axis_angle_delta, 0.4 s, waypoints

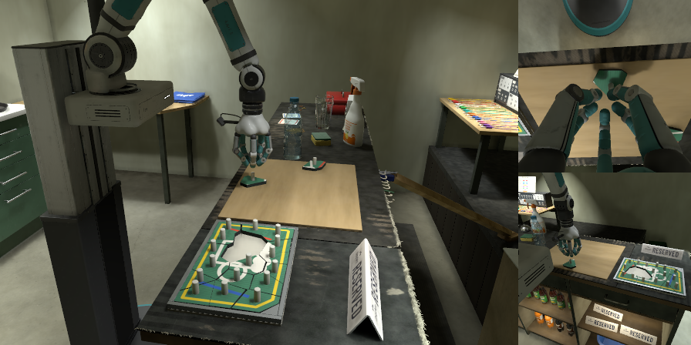R 464 12 87, 0 -1 -100, 88 48 -1, 24, tips 0 -20 146, 19 -6 146, 12 16 146, -11 16 146, -19 -6 147. Base. Camera 614 -1094 505, -11 92 -38, 99 12 0

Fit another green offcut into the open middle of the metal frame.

position: -0.2 1.6 0.0; rotation: 0.55 -0.02 0.84 1.3; gripper: 2.3; thumb: 0.0 0.0 0.0; index: 0.0 0.0 0.0; middle: 0.0 -0.1 0.0; ring: 0.0 0.0 0.0; little: 0.0 0.0 0.0
base: -0.1 0.0 0.0
